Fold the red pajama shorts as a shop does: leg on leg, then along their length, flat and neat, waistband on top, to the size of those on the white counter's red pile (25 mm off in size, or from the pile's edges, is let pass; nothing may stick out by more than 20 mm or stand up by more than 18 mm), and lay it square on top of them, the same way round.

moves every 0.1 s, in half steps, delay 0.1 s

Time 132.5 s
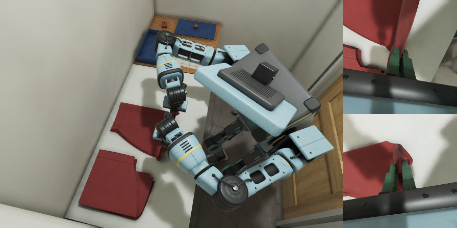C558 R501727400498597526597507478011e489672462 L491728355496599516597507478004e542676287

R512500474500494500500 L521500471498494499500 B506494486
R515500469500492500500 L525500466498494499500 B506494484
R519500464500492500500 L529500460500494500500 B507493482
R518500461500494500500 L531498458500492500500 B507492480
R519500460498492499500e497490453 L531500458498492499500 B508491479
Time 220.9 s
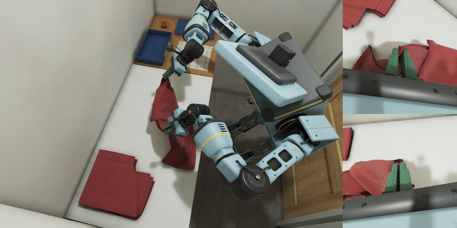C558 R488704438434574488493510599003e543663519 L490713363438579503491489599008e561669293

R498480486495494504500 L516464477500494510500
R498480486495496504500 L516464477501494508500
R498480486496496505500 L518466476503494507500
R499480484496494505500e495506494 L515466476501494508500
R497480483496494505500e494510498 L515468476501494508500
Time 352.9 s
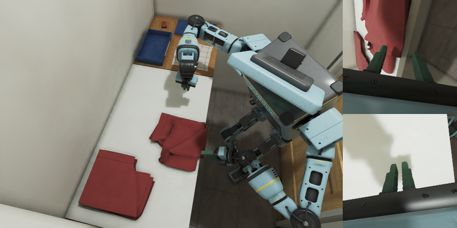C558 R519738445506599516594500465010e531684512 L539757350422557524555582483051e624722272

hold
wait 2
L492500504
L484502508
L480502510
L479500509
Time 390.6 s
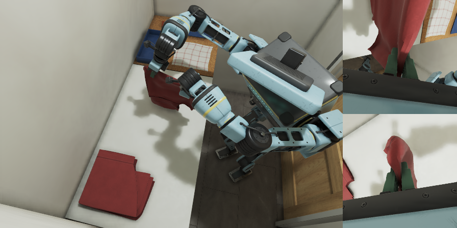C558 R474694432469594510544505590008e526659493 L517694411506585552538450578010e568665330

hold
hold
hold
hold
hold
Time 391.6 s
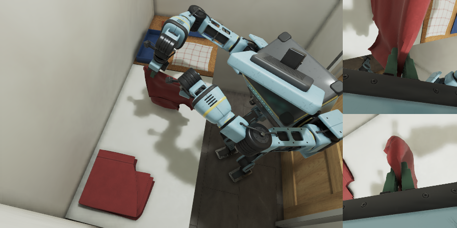C558 R474694432469594510544505590008e526659493 L517694411506585552538450578010e568665330

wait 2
B503500501
B511501505
B522501512
B535502518
B546503523
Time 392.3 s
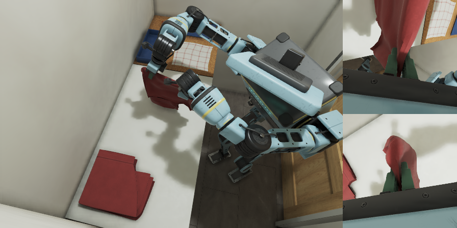C558 R469693425468594509542506591008e515659485 L512694405504586552537451579010e562665324

B553504526
B559505530
B562505532
B562505532
B559505530
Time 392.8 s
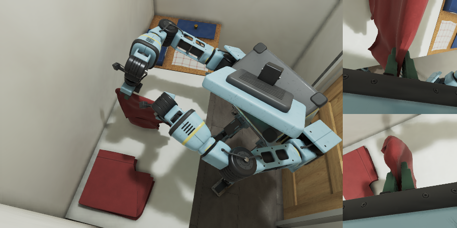C558 R443694394468594506533505594008e486659462 L488694379500585552529450582010e548665305

B555504527
B546503523
B537503519
B526502514
B514501508
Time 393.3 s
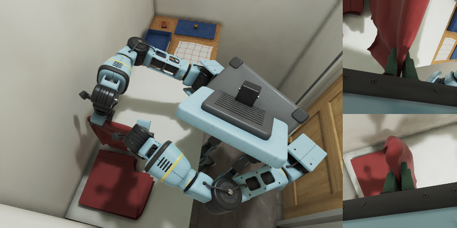C558 R419694359468595503523505597008e455659430 L466694348495585552520450584010e533665281

hold
hold
hold
hold
hold
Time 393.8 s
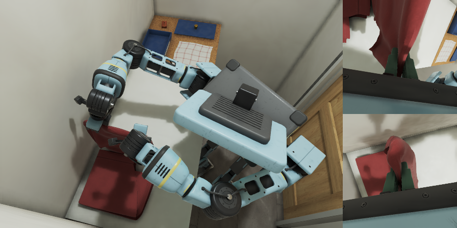C558 R419694357467594502522505597008e454659429 L465694347494585552519450585010e533665280

hold
hold
hold
hold
hold
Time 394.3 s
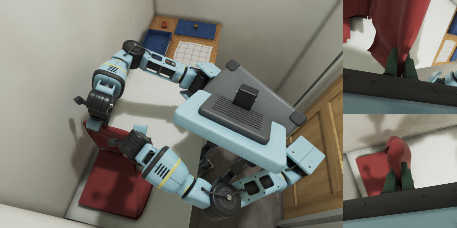C558 R419694357467594502522505597008e454659429 L465694347494585552519450585010e533665280

hold
hold
hold
L500500500
hold
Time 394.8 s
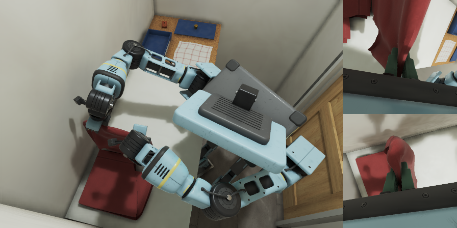C558 R419694357467594502522505597008e454659429 L465694346494585552519450585010e533665280

hold
hold
hold
hold
hold
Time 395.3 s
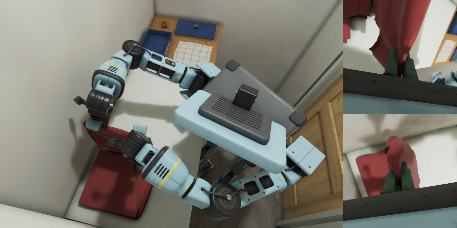C558 R419694357467594502522505597008e454659429 L465694347494585552519450585010e533665280

hold
hold
hold
hold
hold
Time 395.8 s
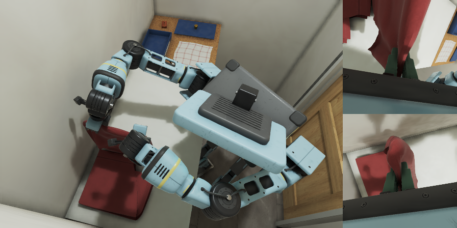C558 R419694357467594502522505597008e454659429 L465694347494585552519450585010e533665280

hold
hold
hold
hold
hold
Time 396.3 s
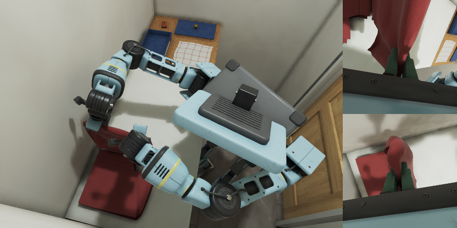C558 R419694357467594502522505597008e454659429 L465694347494585552519450585010e533665280

hold
hold
hold
hold
hold
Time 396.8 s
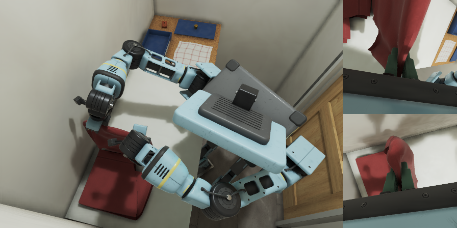C558 R419694357467594502522505597008e454659429 L465694347494585552519450585010e533665280

hold
hold
hold
hold
hold
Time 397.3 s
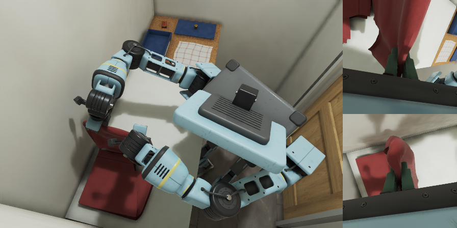C558 R419694357467594502522505597008e454659429 L465694347494585552519450585010e533665280

hold
hold
hold
hold
hold
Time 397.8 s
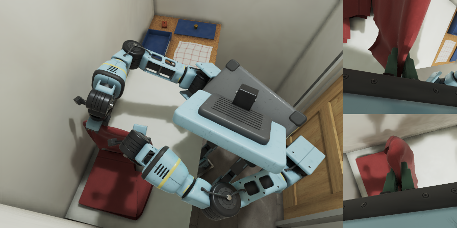C558 R419694357467594502522505597008e454659429 L465694347494585552519450585010e533665280

R500504500 L500504500
R497508500503500500500 L498508499
R496512499 L497512500
R496514499503500500500 L496512499
R496514499503500500500 L497514498499500502500
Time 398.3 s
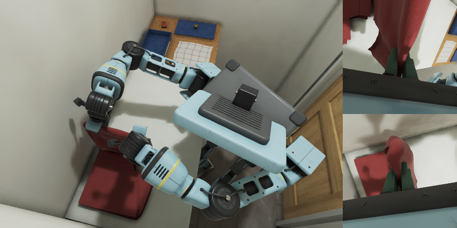C558 R418697357468595504522503597008e454659428 L464697347494585552519450585010e532667280

R494514498504500498500 L497514498
R495516496 L498516496
R495518496503500500500 L496516495498500499500
R495518496504500498500 L496518495
R496518495 L497520493497500500500
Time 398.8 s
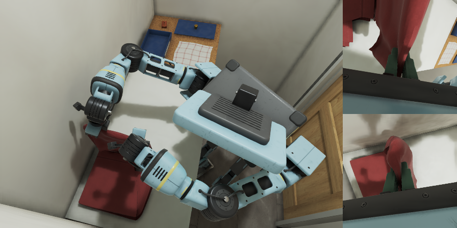C558 R417701356470595507523500597008e453661425 L463701346494586550519451585010e532669280

R495520489503498500500 L495522489496500502500
R495522486504498501500 L495520486
R493524483506500499500 L496522482497500500500
R494524478 L494524478496500502500
R493524475503500500500 L493526475496500502500
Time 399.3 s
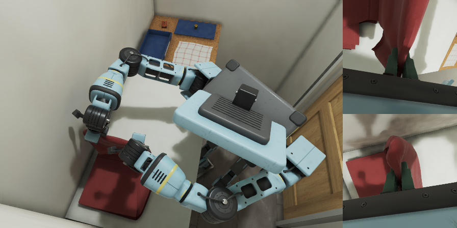C558 R415707352470595511522496597008e451663420 L461708341492588548520455587010e532672278

R493526475504500498500 L494526474496500502500e503504490
R494526471506500499500 L494526471496498502500
R494526471 L494524471496498502500
R494526471503498500500 L494526471496500502500
R494526474503498500500 L494526471493500503500
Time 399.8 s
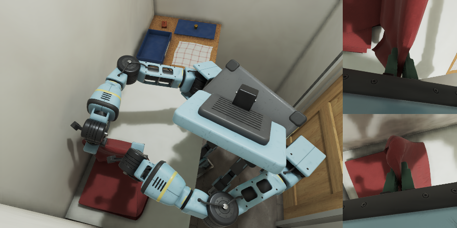C558 R413715344471595514522492597008e450665410 L460715334490589544520458589010e533674275

R494526474503500500500 L496526472493500503500
R494526471 L496524472493500503500
R495526469 L496526472493500503500
R495524469498498499500 L494524471493500503500
R494524471 L495524469493500503500
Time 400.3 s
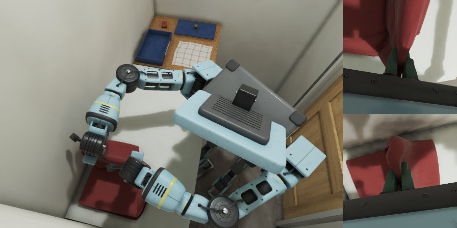C558 R412722336472595515522491597008e450669401 L458722326488592538521465591010e534677272

R494524471 L495524469493498503500
R495526469500500500500 L494526471493498503500
R494524471 L496526472493500503500e502502494
R496526472498500499500 L496524472493500503500e506500492
R496526472 L496524472493500503500
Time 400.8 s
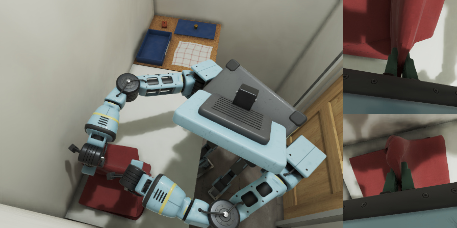C558 R410729328473595514522492597008e451673392 L457729318486594532521471593010e535679270

R497526473 L496526472494500501500
R494524474497500500500 L496526472494500501500
R496524475 L497526473493500503500
R498524476497500500500 L498524476493500503500
R499522474 L498522476493500503500
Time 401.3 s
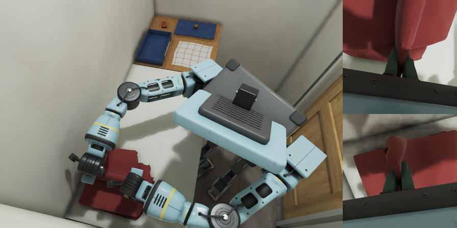C558 R409736321473595513522493597008e453677385 L456736310485595527522477595010e536682268

R498522476499500502500 L498520476493500503500
R496520478499500502500 L498520476494500501500
R498520479497498500500 L496520478494500501500
R497518480 L497518480494500501500
R497514480497500500500 L499514482494500501500
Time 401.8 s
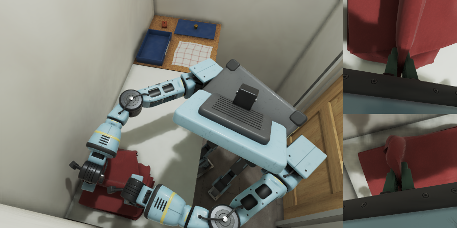C558 R408742315472596511522495597008e455682378 L455742304484596521522482596010e537684267

R499514482 L499514482496500502500
R499514482497500500500 L497514483496500502500
R497512483 L497512483494500501500
R498510486497500500500 L498510486494500501500
R498512486 L499510487e501496498
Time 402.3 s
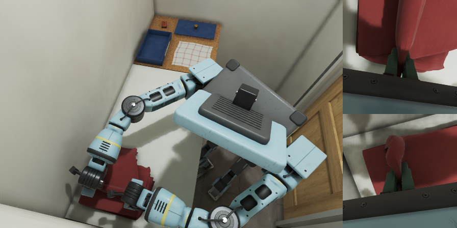C558 R408745310472596509522497597008e457684373 L454745300483597517522487597010e537685266

R498510486 L499510487497500500500
R499508487499500502500 L498508489496500502500
R497506490 L499506492
R499506494497498500500 L499504494497500500500
hold
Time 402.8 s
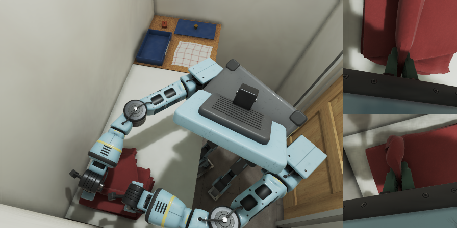C558 R408747308472596508522498598009e459686371 L454747297482597515522489597010e537685266

R498502499
hold
L500500497
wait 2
R498502496 L500500497
R499504492 L497500493
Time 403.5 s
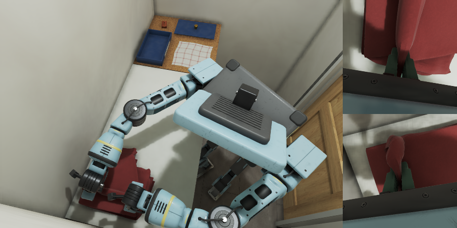C558 R408747308472596508522498598009e459686370 L454747297482597515522490597010e537685266

R498504489 L497502490
R497504488499500502500 L497502490503500500500
R497504488 L498502489
R497504488500500503500 L498502489
R497504488 L498502489
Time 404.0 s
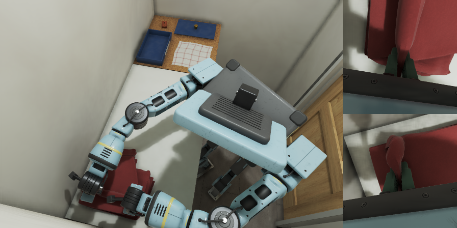C558 R407747305471595508522498598009e462687366 L454748295482597516522488597010e537686266

R497504488 L497502490
R497504488 L497502490
R497504490 L497502493
hold
L500500497
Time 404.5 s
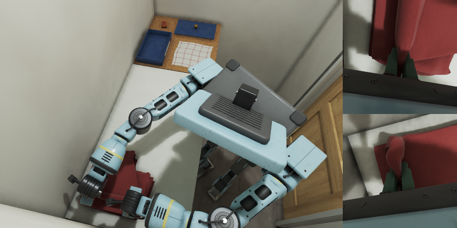C558 R406747303470595509522498598009e465689362 L453748292482597516522488597010e537686266

R500504497
hold
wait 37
R499504494499500502511 L498502496501500498510
R499504492499500502526 L499502494501500498525
R497504490497500500500 L497500493499500502500
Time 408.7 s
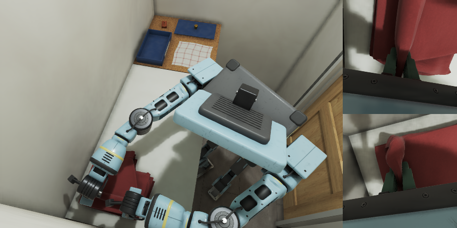C558 R407747302470595509522498598018e465689362 L453748292483597516522488597021e537686266

R496500492496500502527 L497498493496500502524
R497498493495500504500 L499498492494500501500
R499498492495500504521 L500498490494500501521
R498498489495500504500 L498498489494500501500
R498496486492500504518 L497496488494498501518
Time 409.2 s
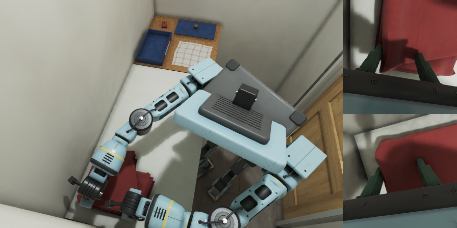C558 R406747299467594504522503598070e465689361 L452748289482598512522492597070e537686265

R498494489 L497494490494500501500
R499490492496500502503 L499490492496500502503
R500486493495500504500 L500486493496500502500
R499480494494500505500 L499480494494500501500
R498476499494502505500 L500476497494500501500
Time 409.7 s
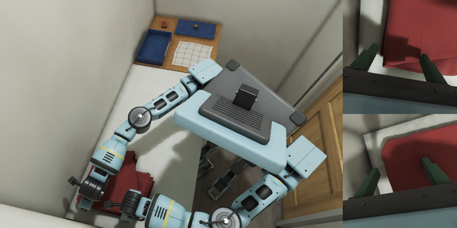C558 R405744297464593499522509597086e463686364 L452744287480598507522497597086e538683265

R498472499495502504500 L498472499493500503500
R500466500495500504500 L500466500494500501500e499474504
R502464501496500502494 L500464503496500499494e500470507
R501462506496500502500e490470520 L501462506496500502500
R501462508496500502490 L501462508496500502490
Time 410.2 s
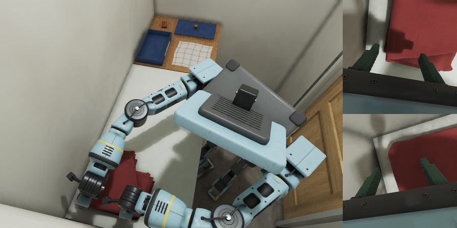C558 R406735297461592495522514596080e460680369 L452735287479598502522502597080e538676266

R502460514 L502462514
R503470520 L504470518
R501482513 L503482512
hold
hold
